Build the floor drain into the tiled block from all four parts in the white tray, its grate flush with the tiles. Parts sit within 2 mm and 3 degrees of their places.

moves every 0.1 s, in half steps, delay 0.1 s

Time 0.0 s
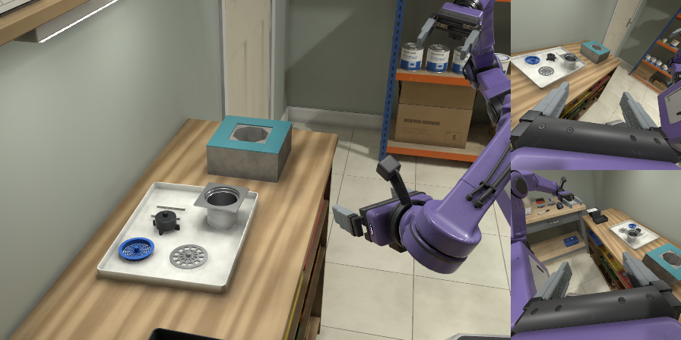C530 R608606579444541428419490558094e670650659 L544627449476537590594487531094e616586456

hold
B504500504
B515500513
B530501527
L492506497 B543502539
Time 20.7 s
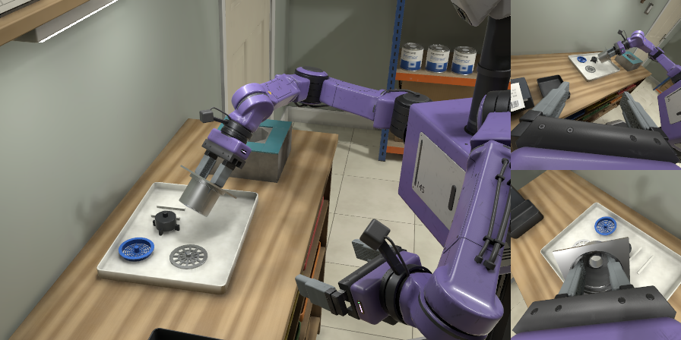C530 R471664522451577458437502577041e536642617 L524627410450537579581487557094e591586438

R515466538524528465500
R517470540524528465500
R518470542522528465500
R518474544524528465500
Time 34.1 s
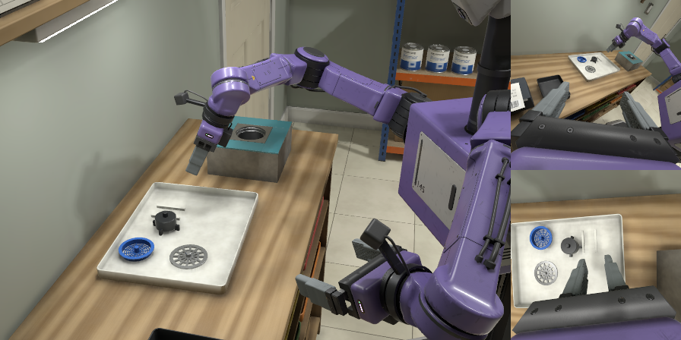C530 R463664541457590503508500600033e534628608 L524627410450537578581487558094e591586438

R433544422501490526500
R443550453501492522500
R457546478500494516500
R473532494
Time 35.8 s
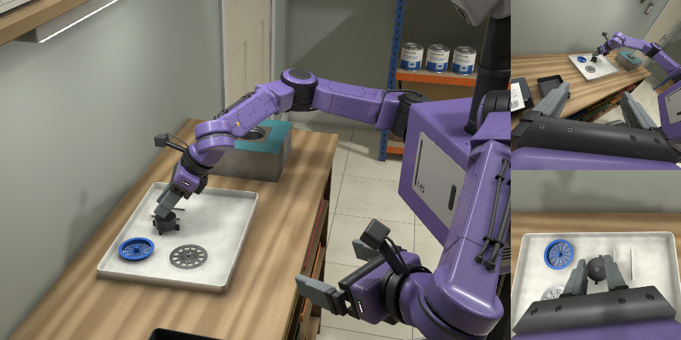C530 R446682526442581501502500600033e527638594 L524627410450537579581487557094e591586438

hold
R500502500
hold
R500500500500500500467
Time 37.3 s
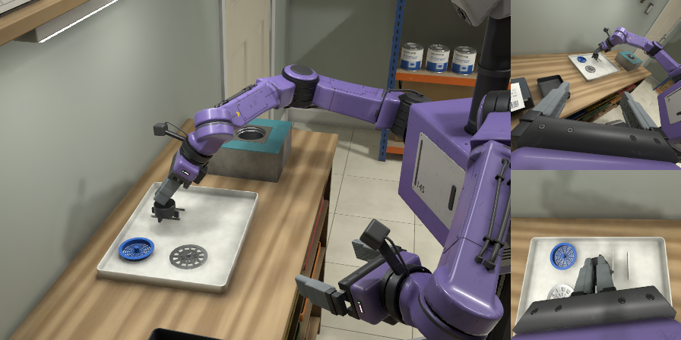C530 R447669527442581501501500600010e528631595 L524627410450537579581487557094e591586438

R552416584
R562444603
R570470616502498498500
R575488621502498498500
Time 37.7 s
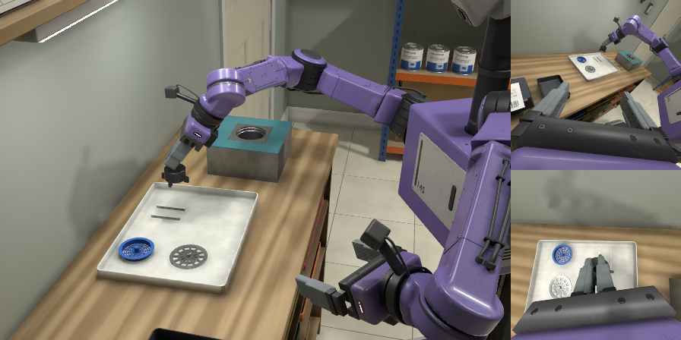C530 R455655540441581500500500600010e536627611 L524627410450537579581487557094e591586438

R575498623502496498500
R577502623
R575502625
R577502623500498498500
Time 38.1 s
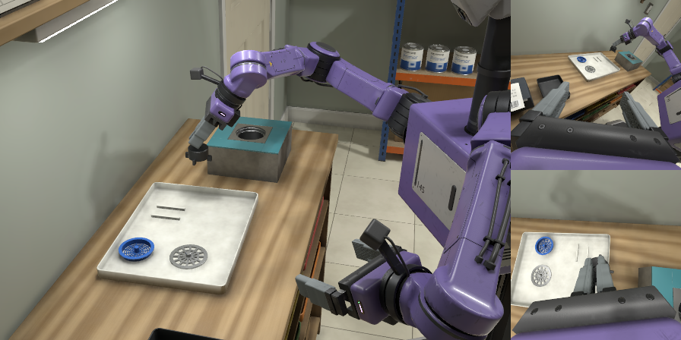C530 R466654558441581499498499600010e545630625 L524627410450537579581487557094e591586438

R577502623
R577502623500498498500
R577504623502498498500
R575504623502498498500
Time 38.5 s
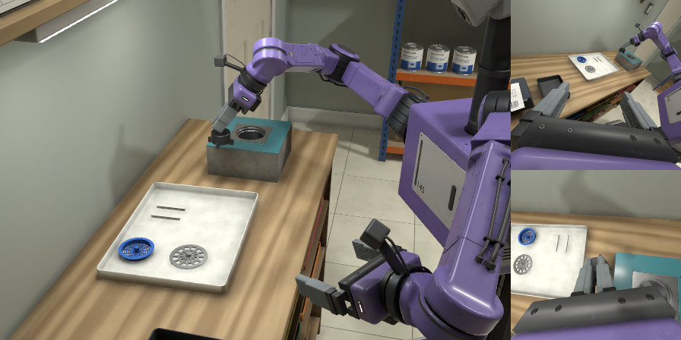C530 R478654578441581498496500600010e561637640 L524627410450537579581487557094e591586438

R573504619
R567508610500498498500
R554520588
R538532559
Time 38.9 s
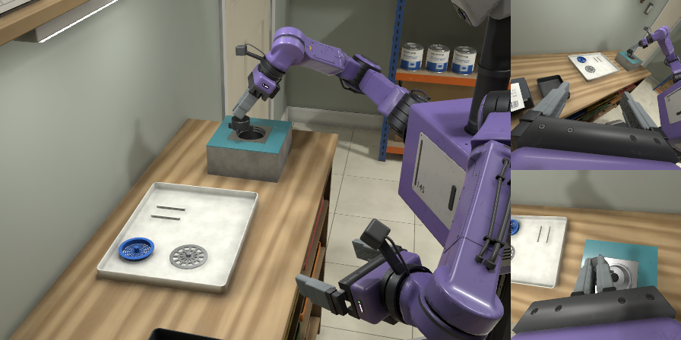C530 R490655597442581497495500600010e579648648 L524627410450537579581487557094e591586438

R521536534
R510534515502500500500e529510502
R503522506
hold
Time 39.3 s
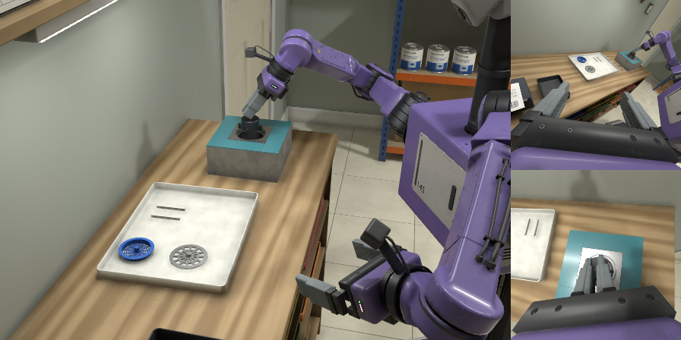C530 R495660605442581497495500600010e587654649 L524627410450537579581487557094e591586438

hold
hold
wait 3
R500508500
R502518498
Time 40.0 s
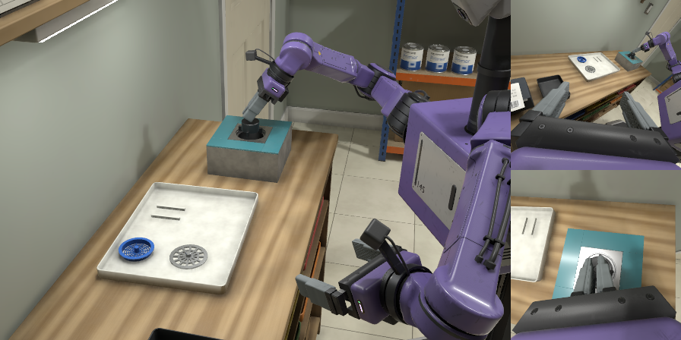C530 R495661605442581497494499600010e589654649 L524627410450537579581487557094e591586438

R502524498
R502526498
R500518500
hold
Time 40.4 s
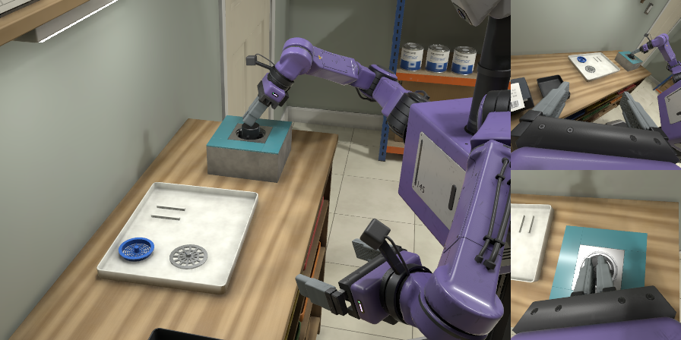C530 R495665605442581498494499600010e590655649 L524627410450537579581487557094e591586438

hold
hold
hold
R500518500
R500536500
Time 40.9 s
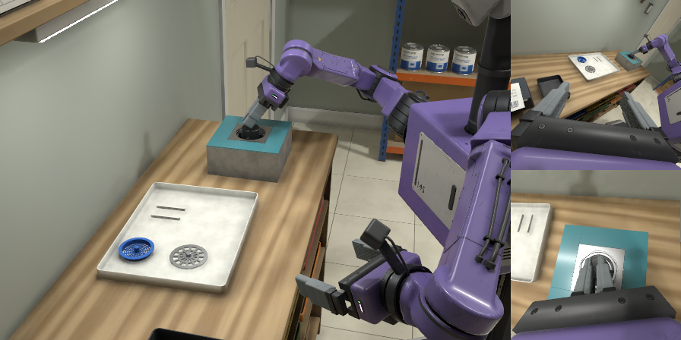C530 R495666605442581497495499600010e591655649 L524627410450537579581487557094e591586438

R500554500
R500556500
R502550500
R502538500
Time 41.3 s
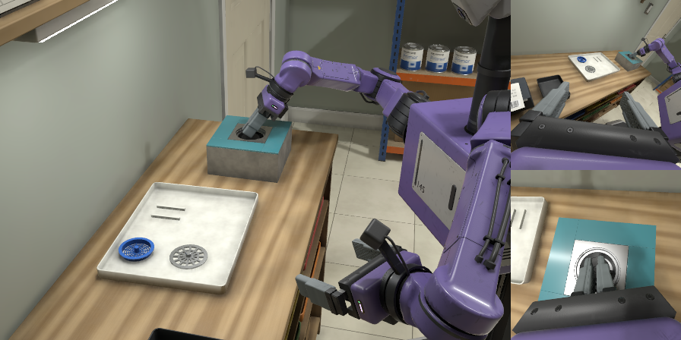C530 R495674605442581498495499600010e593657649 L524627410450537579581487557094e591586438

R502528500
R500520500
R500512500
R500506500
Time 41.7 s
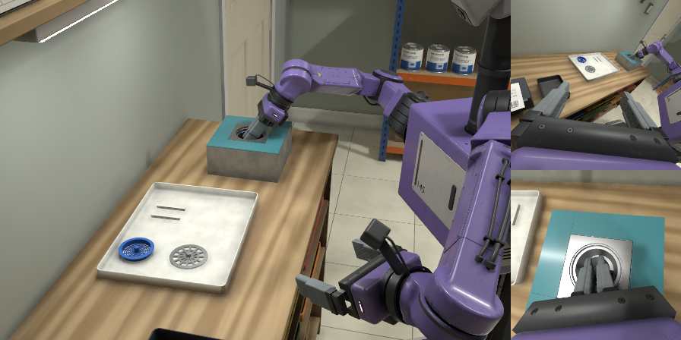C530 R495678605442581497495499600010e595658649 L524627410450537579581487557094e591586438

hold
hold
R500502500502500500514
hold
hold
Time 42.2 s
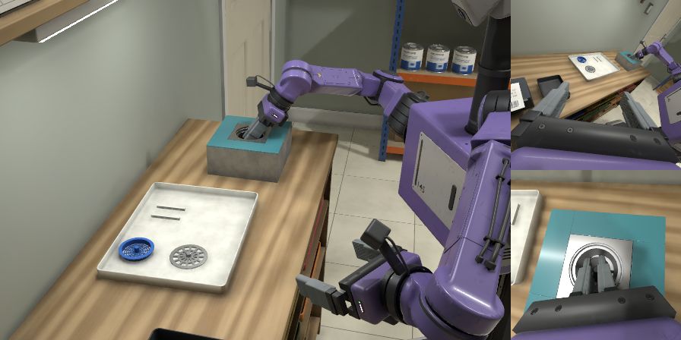C530 R495679605442581498495499600024e595658649 L524627410450537579581487557094e591586438

hold
hold
R500500500
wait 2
R500474500
R500448498
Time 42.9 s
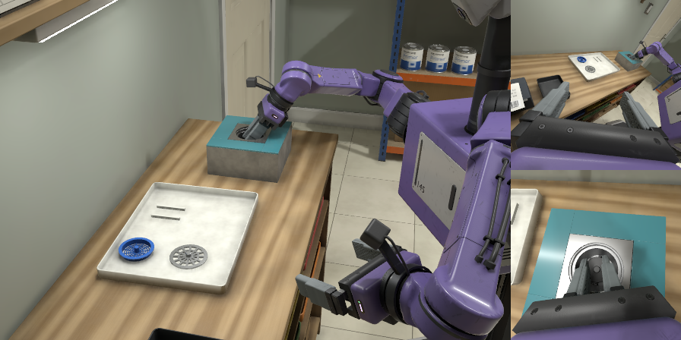C530 R495679605442581498494498600024e595658649 L524627410450537579581487557094e591586438

R492418483500498500500
R481406462498496500500
R462424428498494500500
R446454400500492500503
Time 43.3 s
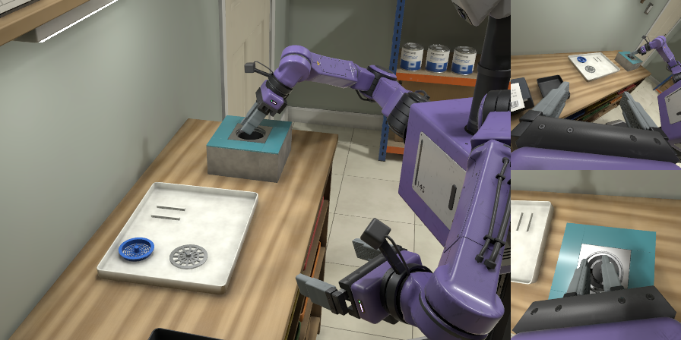C530 R492665600442581497493499600024e586653649 L525627411450537578581487557094e591586438

R436480381500492500500
R433494374500492502500
R432502372498492502500
R432504370498492502500
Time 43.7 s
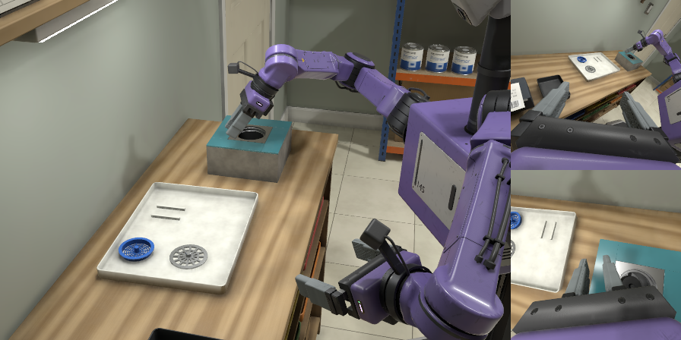C530 R483662583442581495489499599027e572644645 L524627410450537578581487558094e591586438

R432504370498492502500e394454431
R432504370e397460421
R432504370498494502500
R430504370499492504500
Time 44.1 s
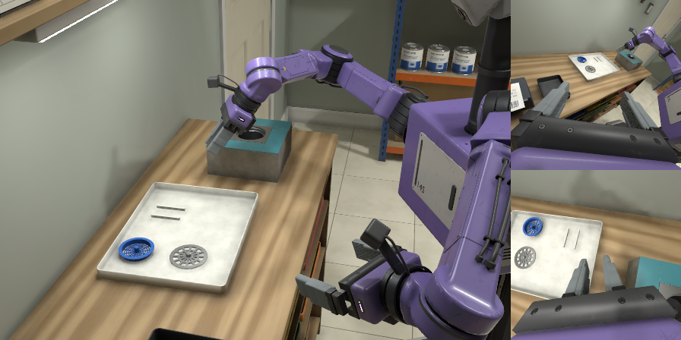C530 R472663562442581492485499599027e554635635 L524627410450537578581487558094e591586438

R430504370499492504500
R432504370499492504503
R432504372498492502500
R432504372498492502500
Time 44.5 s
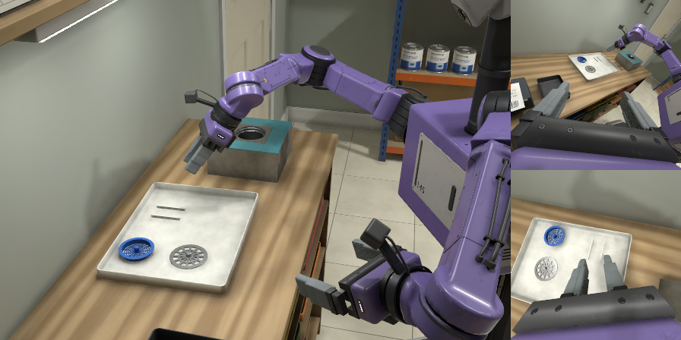C530 R459664538442580489481499598030e537630614 L524627410450537578581487558094e591586439

R430506372498492502500
R430508372499492504500
R429524378499492504500
R429542388499492504500
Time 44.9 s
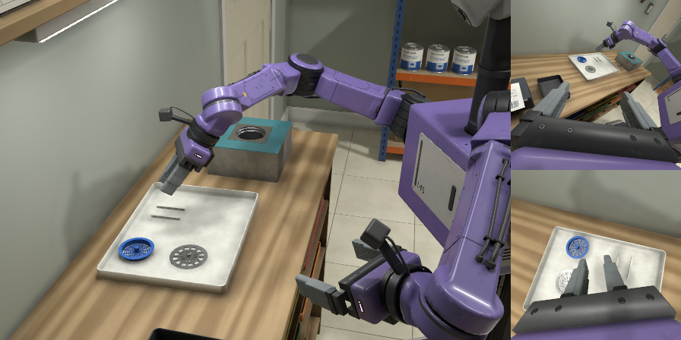C530 R448665517442580487477499597030e528629593 L524627410450537578581487558094e591586439

R433566410499492504500
R441582433499492504500
R456580459
R469566480498496502500
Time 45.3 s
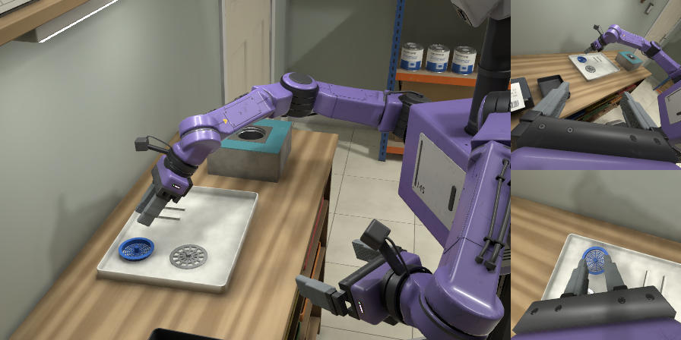C530 R438676504442580484473499596030e525636577 L524627410450537578581487558094e591586438

R483542494
hold
hold
hold
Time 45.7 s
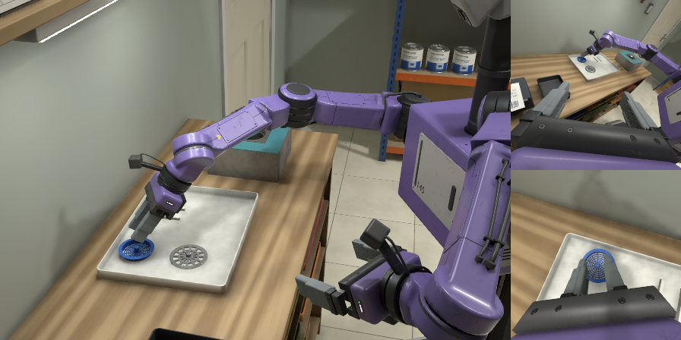C530 R436682503441579483472500596030e524639575 L524627410450537579581487557094e591586438

R498500500
hold
hold
hold
hold
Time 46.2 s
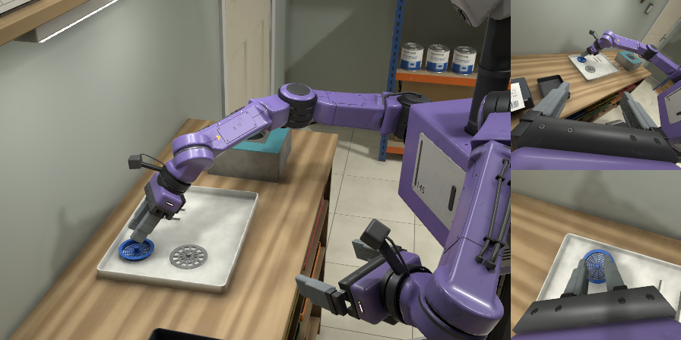C530 R436682503441579483472500596030e524639575 L524627410450537579581487557094e591586438

R494520499
R487540496
R485550496
R489546495
R494530499
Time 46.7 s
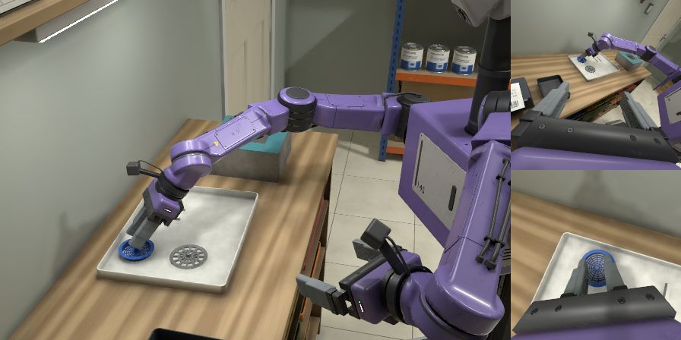C530 R434686503441579483472500596030e524642573 L524627410450537579581487557094e591586438

hold
hold
hold
R500500500500500500470
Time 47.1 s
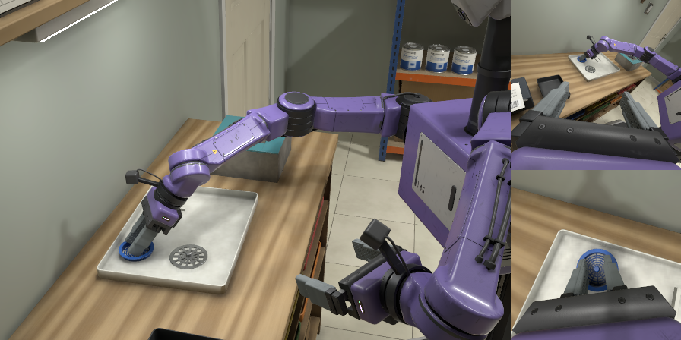C530 R433690503441579483472500596030e524644573 L524627410450537579581487557094e591586438

hold
hold
hold
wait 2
R500474500
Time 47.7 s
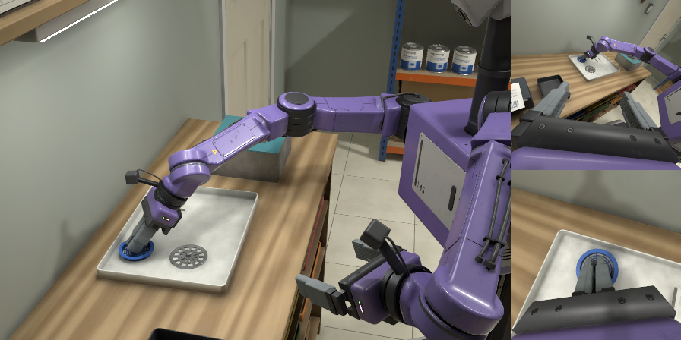C530 R433690503441579483472500596008e524644573 L524627410450537579581487557094e591586438

R502446502
R505408507500504500500
R510386517500508500500
R523380537500514500500
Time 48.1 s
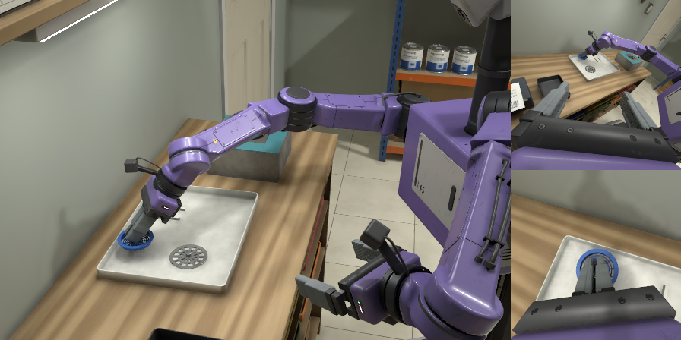C530 R434681503441579483473500596008e524641573 L524627410450537579581487557094e591586438

R537390562500516500500
R552416590500518500500e515452599
R565446610502516498500
R573472621502516498500
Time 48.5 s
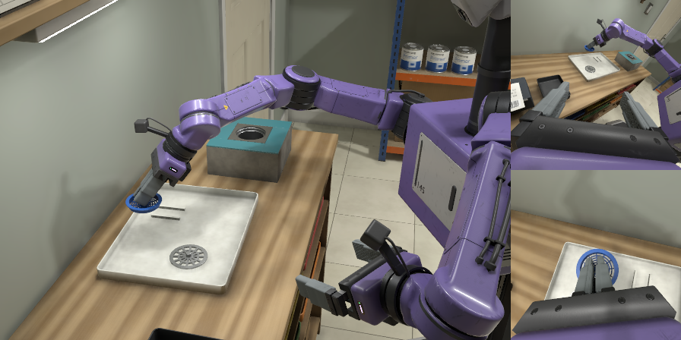C530 R441663516439578489482500598008e527629587 L524627410450537579581487557094e591586438

R577490625502514498500
R578498627502514498500
R580502627500514498500
R580504627500514498500
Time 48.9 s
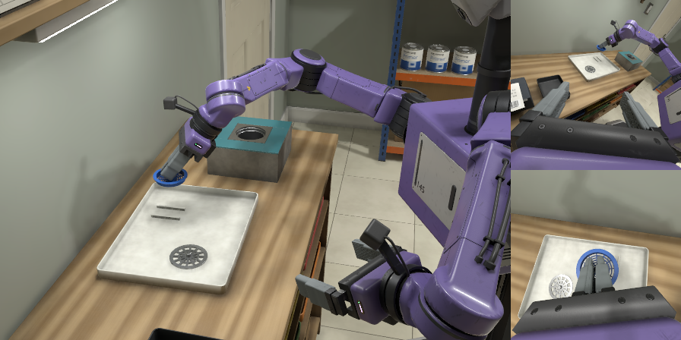C530 R452661534438578494489499599008e532628604 L524627410450537579581487557094e591586438

R580504627500514498500
R578502627502514498500
R578502627502516498500
R580502627502516498500
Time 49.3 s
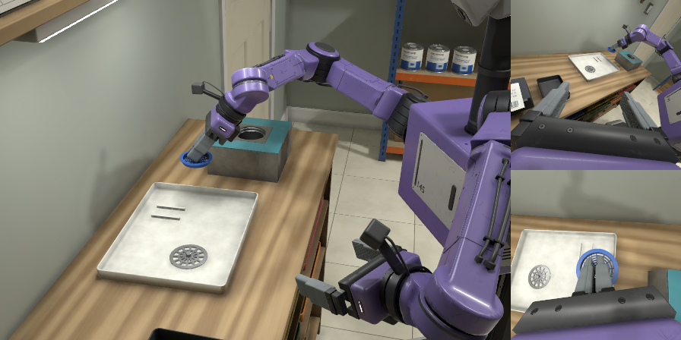C530 R465661554438578498496500600008e543629623 L524627410450537579581487557094e591586438

R580502627502514498500
R580504627502514498500
R578504627500514498500
R578502627500514498500
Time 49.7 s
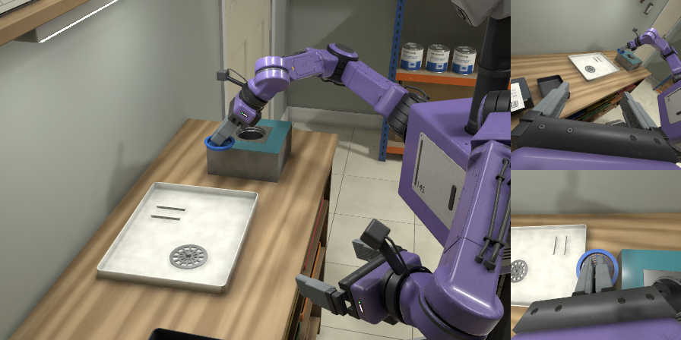C530 R479661577438579504505500600008e563638640 L524627410450537579581487557094e591586438

R578502627500514498500
R577504623502514498500
R572508613502514498500
R556522589502512498500
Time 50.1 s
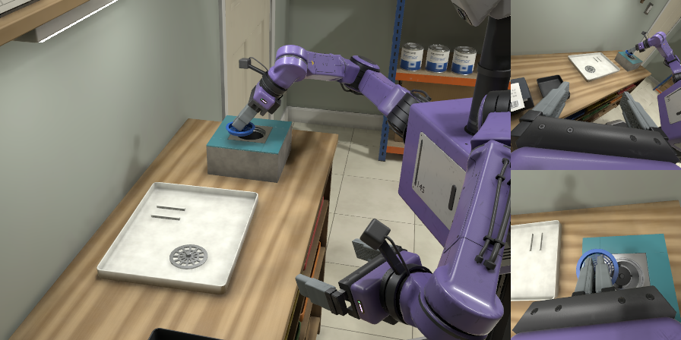C530 R490662595439579507512500599008e576647647 L524627410450537579581487557094e591586438

R538536559
R518540532
R508536515
R503522506
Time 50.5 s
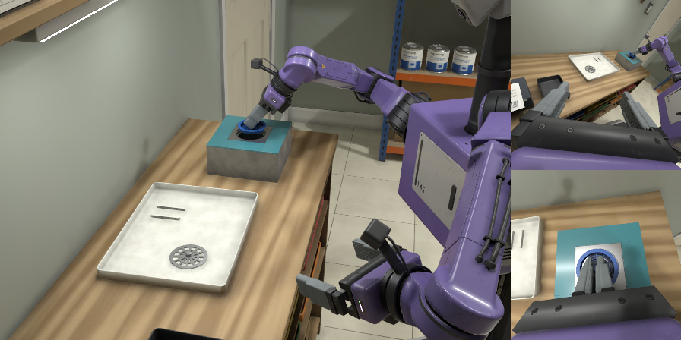C530 R496667605440579510516499599008e588656649 L525627410450537579581487557094e591586438

hold
hold
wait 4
R496504501
R490508501
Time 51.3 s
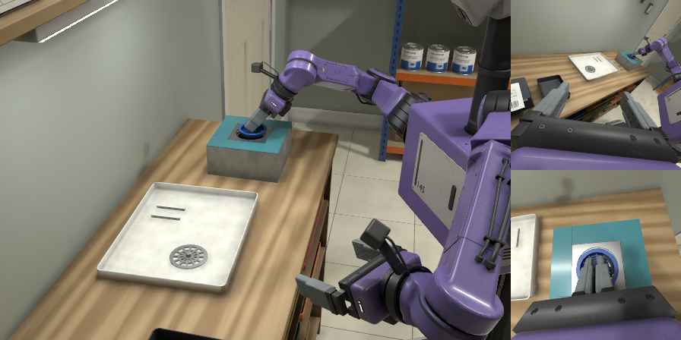C530 R496669605440579510516499599008e589657649 L524627410450537579581487557094e591586438

R490514501
R494516501
R498518500
R502518500e510496501
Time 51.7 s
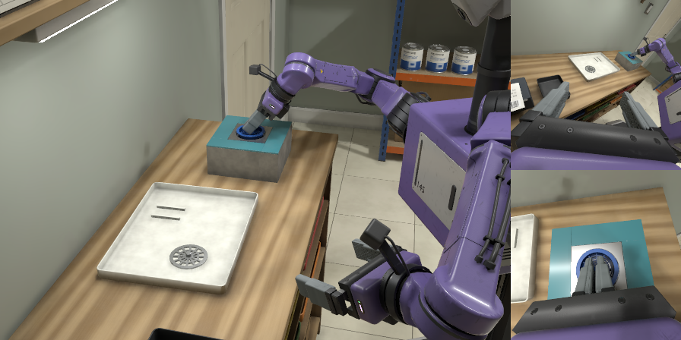C530 R495671605440579510516499599008e589657649 L524627410450537579581487557094e591586438

R502520500e510496501
R502518500e506498499
R500512500
hold
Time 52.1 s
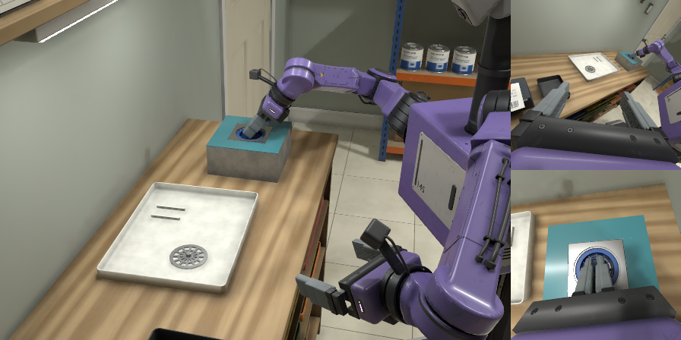C530 R495674605440579510516499599008e591657649 L524627410450537579581487557094e591586438

hold
hold
R500502500502500498516
hold
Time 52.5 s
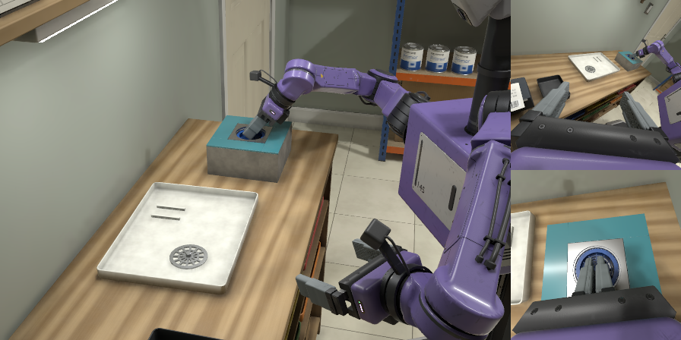C530 R495674605440579510516499599008e591658649 L525627410450537579581487557094e591586438

hold
hold
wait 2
R500476498
R497450490500496500500
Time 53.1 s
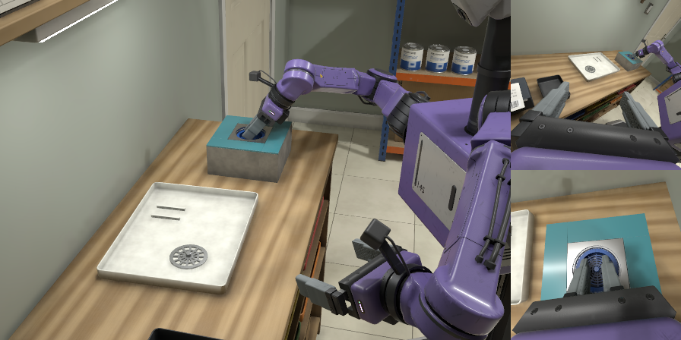C530 R495674605440580511516499599024e590657649 L524627410450537579581487557094e591586438

R489430463500490500500
R481430430500482500500
R474452395500478500500
R467474373500478500503
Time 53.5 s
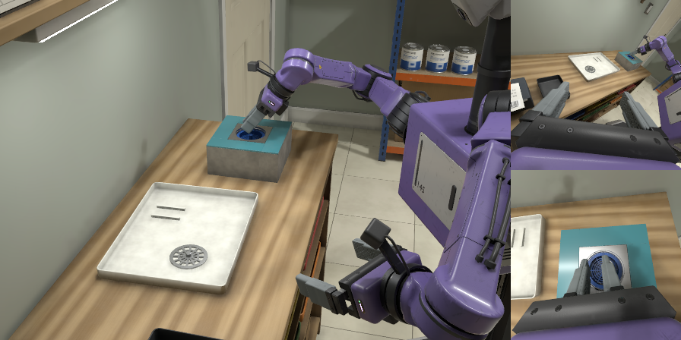C530 R493664599440580507510499599024e581651648 L525627411450537578581487557094e591586438

R465494361500478498500
R465500357500478498500
R465504357500478498500
R465504357498478500500
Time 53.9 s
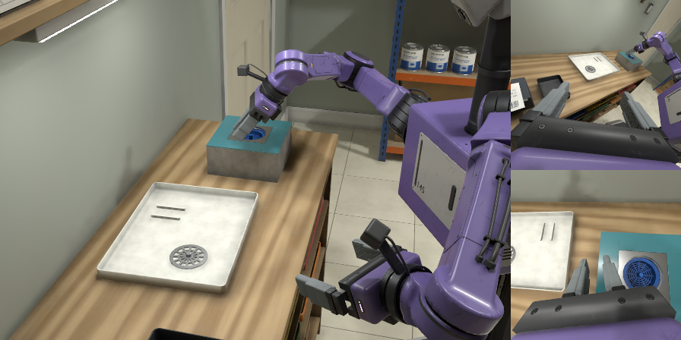C530 R487662577440580500498498600027e565639642 L524627410450537578581487558094e591586438

R464506355498478500500
R464504355498478500500
R464506355498478498500e412462413
R464504355498478500503e415472406
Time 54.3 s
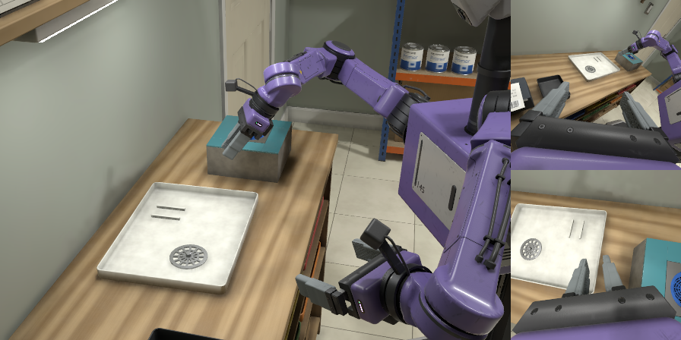C530 R482663556441581494487498599027e553631633 L524627410450537578581487558094e591586438

R464504355498478500500
R464504355498478500500
R464506355498478500500
R463510358498478500500
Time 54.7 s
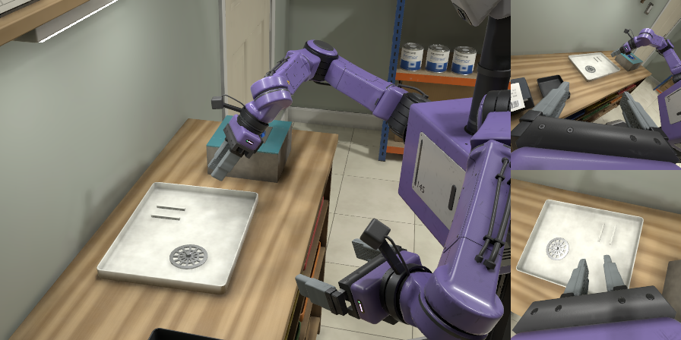C530 R476664530443581486474498597030e537626613 L524627410450537578581487558094e591586438

R459522362498476500500
R458540370498476500500
R457564393498476500500
R461580418498478500500
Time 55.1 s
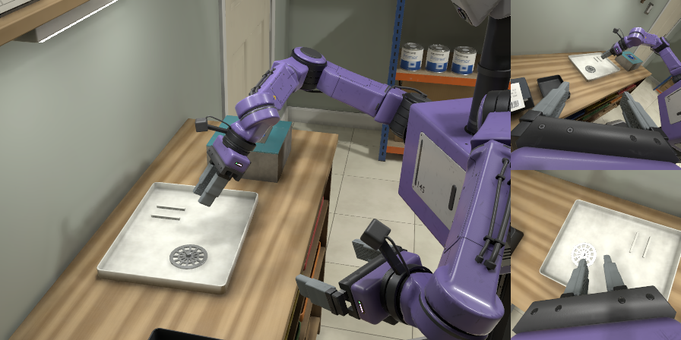C530 R470666510446581480464499593030e531626599 L525627410450537578581487558094e591586438

R467578450498482500500
R476566473498486500500
R486542488
hold
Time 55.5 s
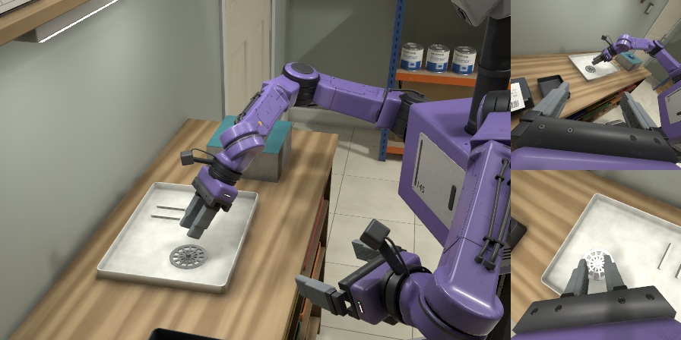C530 R464678499449582474454499589030e527633590 L524627410450537578581487558094e591586438

hold
hold
hold
hold
hold
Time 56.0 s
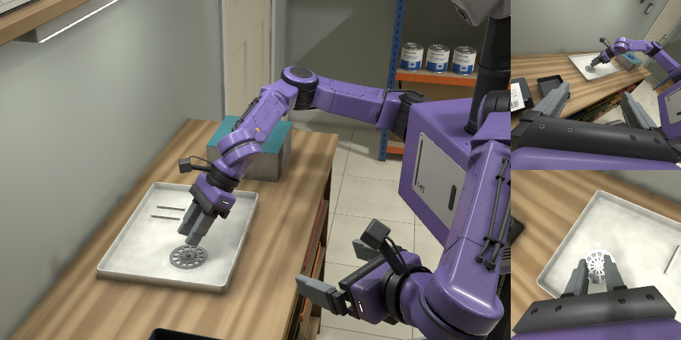C530 R464681498449581472452500588030e526634590 L524627410450537579581487557094e591586438

R494514499
R490528497
R487540496
R489540495
R496536497
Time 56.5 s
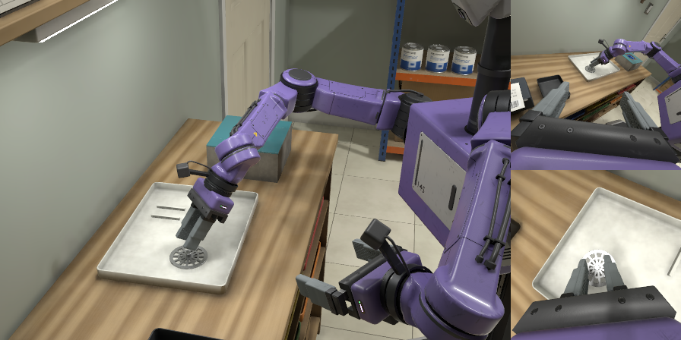C530 R462685498449581472452500588030e526637589 L524627410450537579581487557094e591586438

R498528500
R500516500
hold
hold
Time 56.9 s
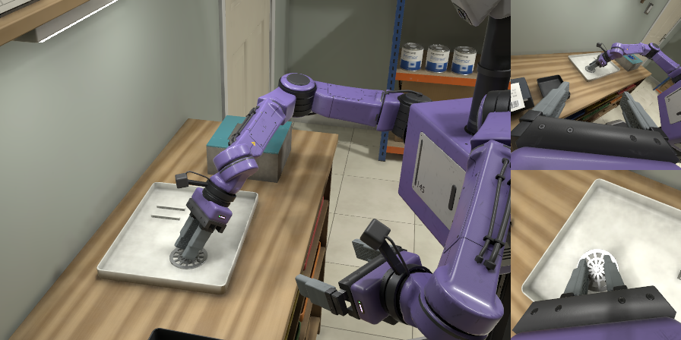C530 R462690498449581472452500588030e525638589 L524627410450537579581487557094e591586438

hold
R500500500500500500470
hold
hold
